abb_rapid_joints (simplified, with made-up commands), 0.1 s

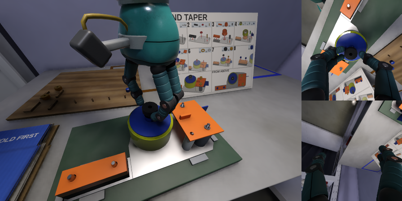R joints 96 86 -66 141 93 -91 8, 344 -250 275, 32 -12 -94, 35 94 0, 126, tips 0 -75 146, 12 74 147, -12 74 147. L joints 70 51 -63 130 -101 94 167, 314 113 118, 1 -2 -100, 24 97 -2, 35, tips 0 26 146, 12 -25 146, -12 -26 147. Torso joints 488. Base. Head 28 40. Camera 183 40 254, 68 36 -64, 47 -88 0
T_ROB_R: MoveAbsJ [95.9,85.8,-66.3,141.0,92.6,-90.8,7.8], v10, fine, tool0;
T_ROB_R: g_MoveTo 126.1;
T_ROB_R: Set_thumb [0.0,-74.9,145.6];
T_ROB_R: Set_index [11.5,73.6,146.7];
T_ROB_R: Set_middle [-11.5,73.6,146.7];
T_ROB_L: MoveAbsJ [70.3,51.4,-63.0,130.0,-100.6,93.9,166.9], v10, fine, tool0;
T_ROB_L: g_MoveTo 34.6;
T_ROB_L: Set_thumb [0.0,26.2,145.7];
T_ROB_L: Set_index [11.5,-25.1,146.3];
T_ROB_L: Set_middle [-11.5,-25.8,146.9];
Set_torso [487.5];
Set_base [0.0,0.0,0.0];
Set_head [27.9,39.9];

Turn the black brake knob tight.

T_ROB_L: MoveAbsJ [70.3,51.4,-63.0,130.0,-100.6,93.9,166.8], v10, fine, tool0;
T_ROB_L: g_MoveTo 24.1;
T_ROB_L: Set_thumb [0.0,20.4,145.7];
T_ROB_L: Set_index [11.5,-20.4,146.9];
T_ROB_L: Set_middle [-11.5,-19.5,146.9];
Set_base [-0.1,0.0,0.0];
